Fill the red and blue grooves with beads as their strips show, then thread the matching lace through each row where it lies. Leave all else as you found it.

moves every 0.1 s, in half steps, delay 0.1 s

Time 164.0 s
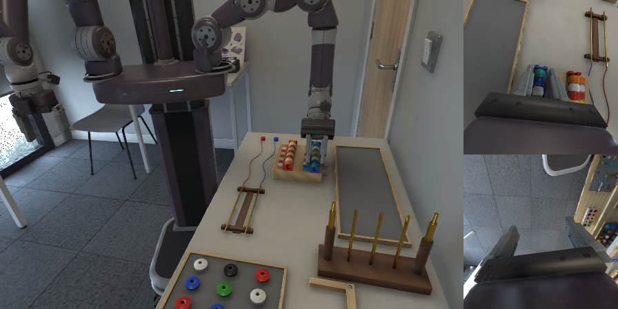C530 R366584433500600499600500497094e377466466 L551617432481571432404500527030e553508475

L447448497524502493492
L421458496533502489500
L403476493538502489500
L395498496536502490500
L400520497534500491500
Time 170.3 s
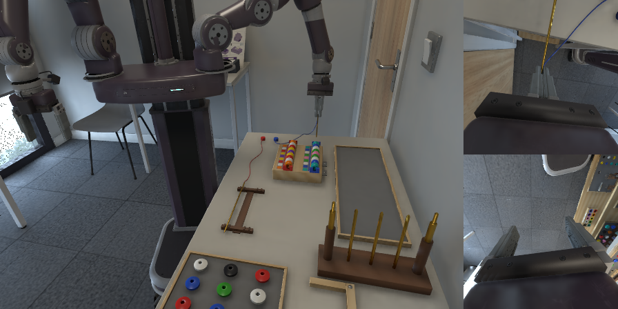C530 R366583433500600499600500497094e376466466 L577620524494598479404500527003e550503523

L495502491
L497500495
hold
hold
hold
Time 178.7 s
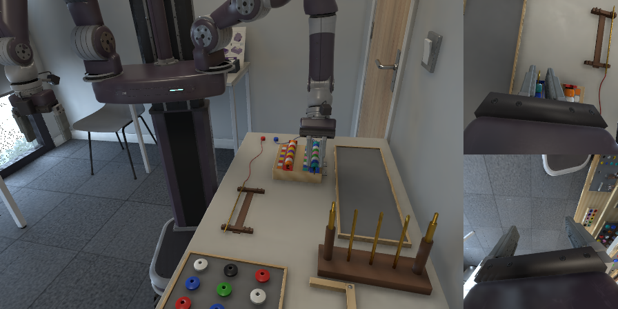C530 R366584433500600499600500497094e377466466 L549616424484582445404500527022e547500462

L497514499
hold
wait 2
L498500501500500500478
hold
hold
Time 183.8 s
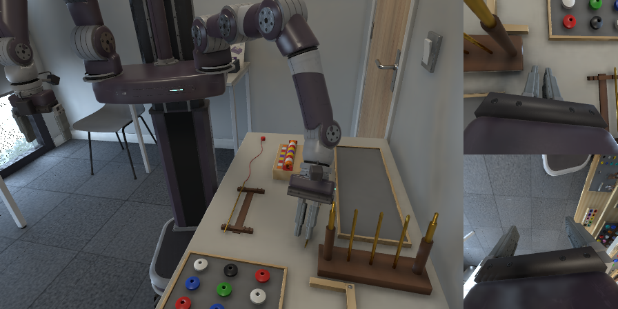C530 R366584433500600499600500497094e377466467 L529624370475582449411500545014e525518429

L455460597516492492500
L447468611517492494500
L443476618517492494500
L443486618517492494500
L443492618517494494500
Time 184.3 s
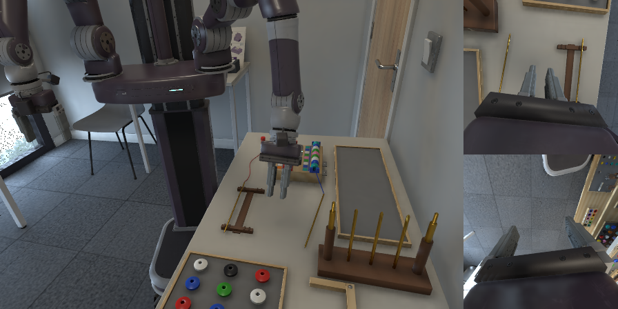C530 R365584433500600499600500497094e377466466 L517615397484590459407501538022e519497433

L444498620517494494500
L444504620520492495500
L449512610522490494500
L459520587522490494500
L472520559517494494500
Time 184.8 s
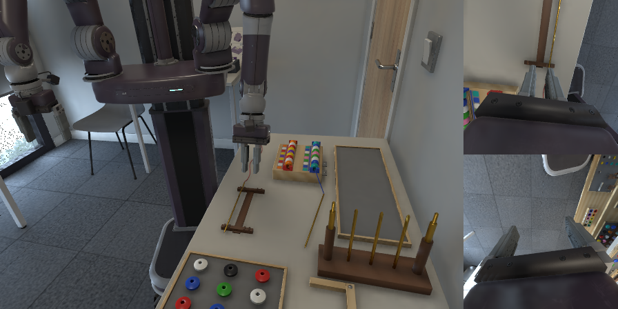C530 R365584433500600499600500497094e377466466 L503616427492596474405500530022e511492437

L486516532
L496512512
L499506505
hold
hold
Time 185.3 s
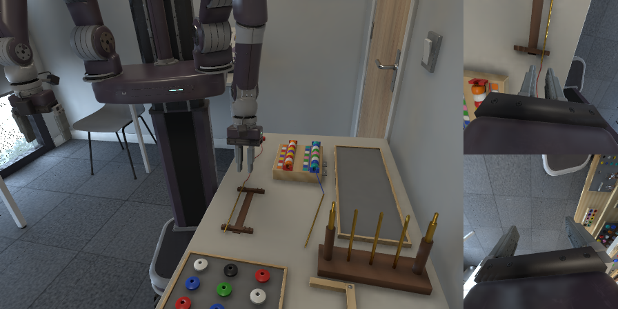C530 R366584433500600499600500497094e377466466 L500620433494598480404500528022e508495435

hold
hold
L499516494500498500500
L495534487
L495540487500498500500
Re499500498 L496536493e495536491
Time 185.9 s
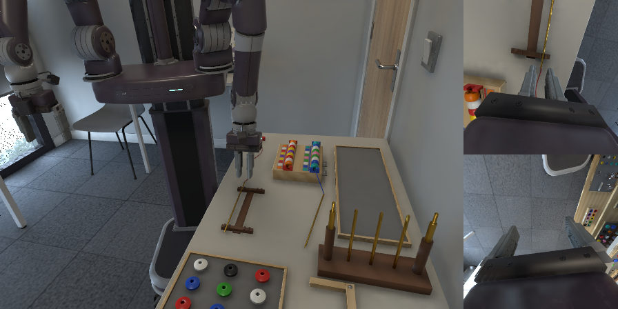C530 R365584433500600499600500497094e377466466 L499625431494598480404500528022e507499432

Re498500497 L497524499e496526500
L499514503500500500500e499514498
Le500508500
L500502500
hold
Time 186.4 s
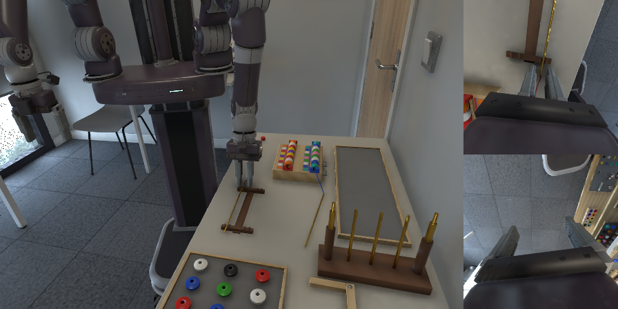C530 R365584433500600499600500497094e377466466 L499630430494598480404500527022e507506431

hold
L499498503500500500478
hold
hold
hold
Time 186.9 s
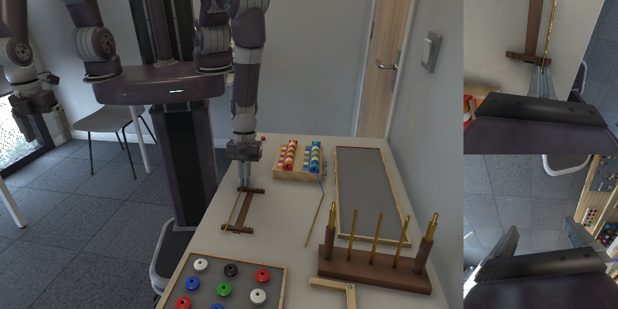C530 R365584433500600499600500497094e377466466 L499630430494598480404500527003e507506431

L501496502
L502486503
L506474506
L516462516
L530452531
L546452554
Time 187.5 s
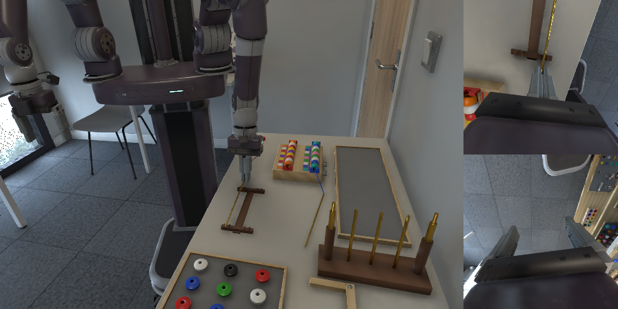C530 R365584433500600499600500497094e377466467 L501625431494598480404500527003e508501434

L558458573
L560468588
L556478597
L548486599
L541492604
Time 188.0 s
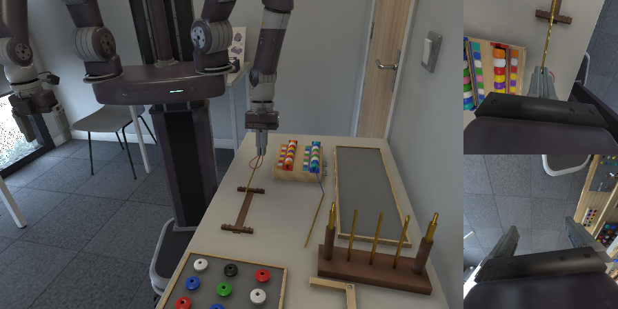C530 R366584433500600499600500497094e377466466 L515615451494598479404500527003e527491456

L542494605
L542496605
L544498604
L547500602
L551500600500500500500
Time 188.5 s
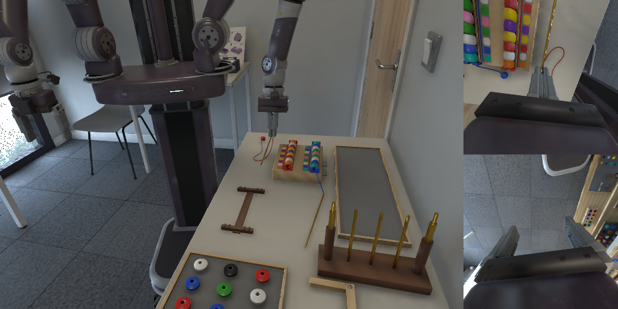C530 R366584433500600499600500497094e377466466 L527614479494598479404500527003e539489490

L551500597
L551500593
L550500587
L550502580
L548502572
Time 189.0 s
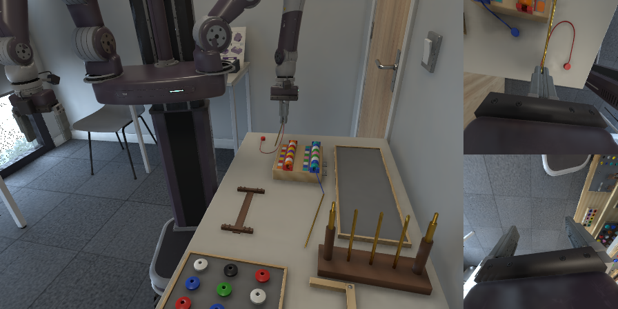C530 R366584433500600499600500497094e377466466 L540614504494598479404500527003e544489517

L545500571
L551500577
L557504583
L549516566
L532530537
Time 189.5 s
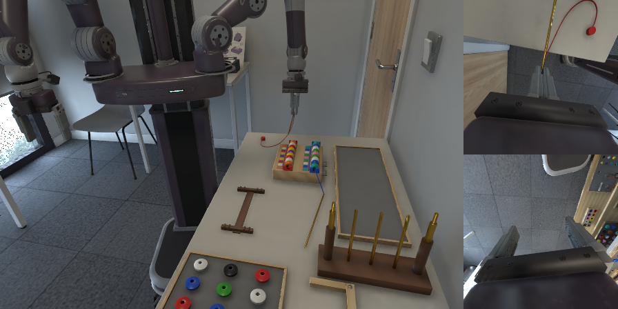C530 R366584433500600499600500497094e377466466 L554615525494598479404500527003e542492528

L514530508
L500522488502500499500
L495510484
L495504487
hold
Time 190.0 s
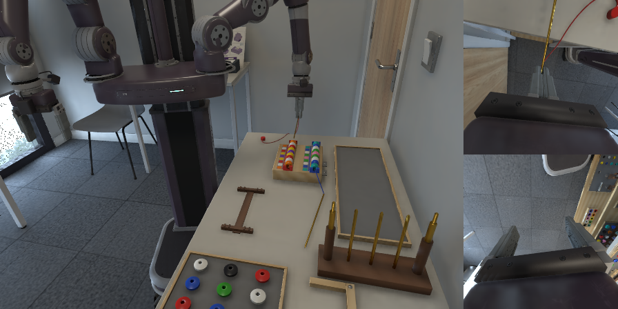C530 R366583433500600499600500497094e377466466 L558621528494598480404500527003e545498530

L498498497
hold
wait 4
L498500497
hold
L498498497
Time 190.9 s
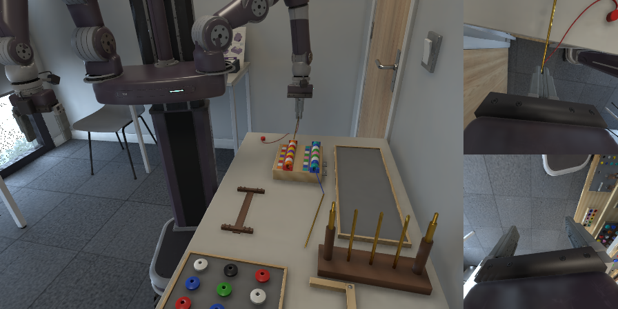C530 R366583433500600499600500497094e377466466 L558622527494598480404500527003e545499530

hold
hold
hold
L497498495
L496498489
L495498487
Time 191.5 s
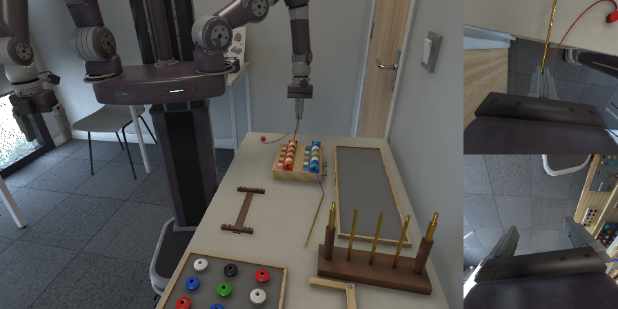C530 R366583433500600499600500497094e377466466 L558622526494598480404500527003e545498529

L496498489
L496496489
L496496489
L496498489
L497498490
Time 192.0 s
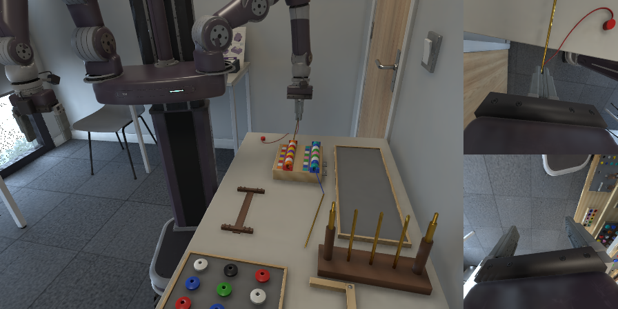C530 R366583433500600499600500497094e377466466 L557621523494598480404500527003e546498527

L497498495
hold
hold
hold
hold
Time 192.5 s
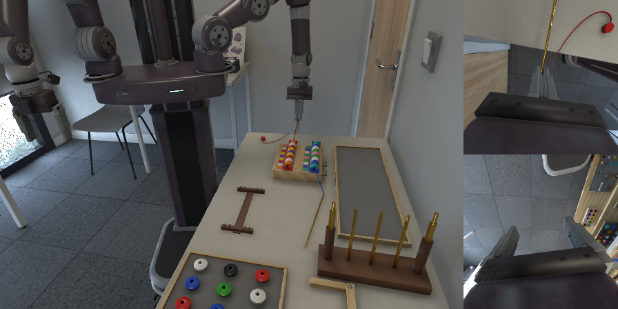C530 R366583433500600499600500497094e377466466 L557621522494598480404500527003e546498527

hold
L497498490
L492498479
L489498467
L487500454
L484498442
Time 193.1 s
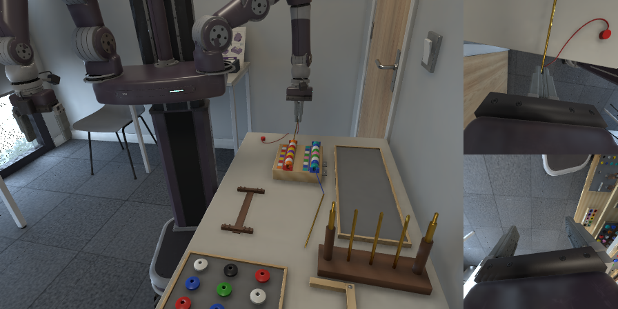C530 R366583433500600499600500497094e377466466 L556621518494598480404500527003e547497524

L480498435
L478498432
L478498432
L478498432e514500445
L479500433e514500442
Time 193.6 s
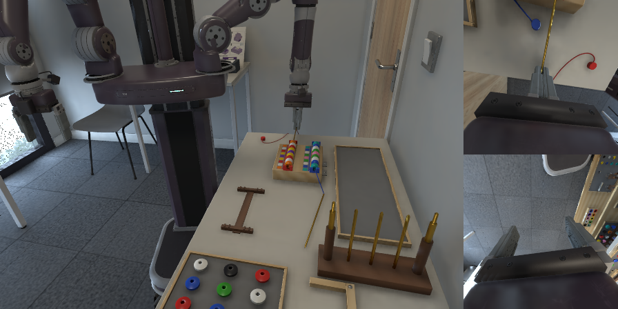C530 R366584433500600499600500497094e377466466 L551622501494598480404500527003e551496511

L480500432e511502437
L479500433e507502438
L483498445e504502444
Re501504506 L485498455e503502454
L489498469
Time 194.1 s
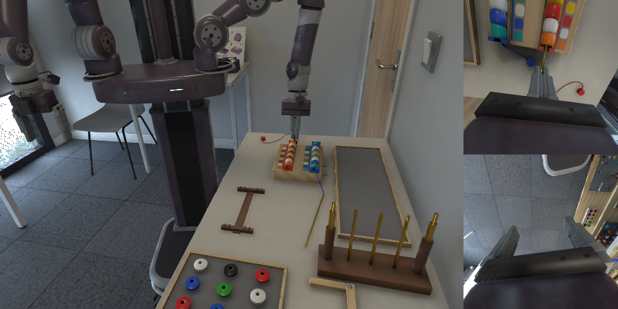C530 R366584433500600499600500497094e376466466 L546622483494598480404500527003e553496495

L493498481
L494500490
L497500495
hold
hold
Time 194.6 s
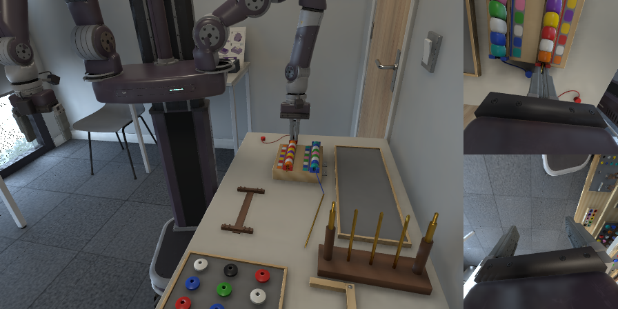C530 R366584433500600499600500497094e377466467 L544622478494598480404500527003e553497489

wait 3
L498498501
hold
hold
L498498501502500499519
hold
L498498501
hold
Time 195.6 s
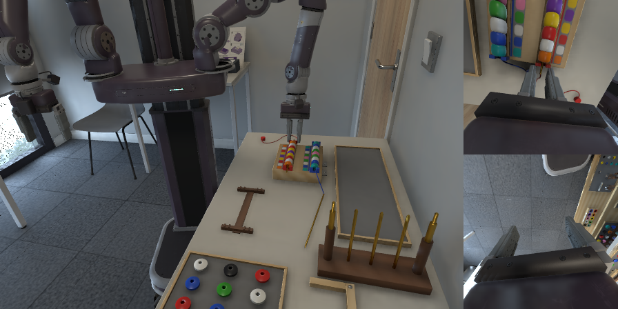C530 R366584433500600499600500497094e377466466 L545622478494598480404500527022e553496489

L497490499498500501500
L497476495
L494460478492498502500
L484450449483500503500
L474450418477500504500
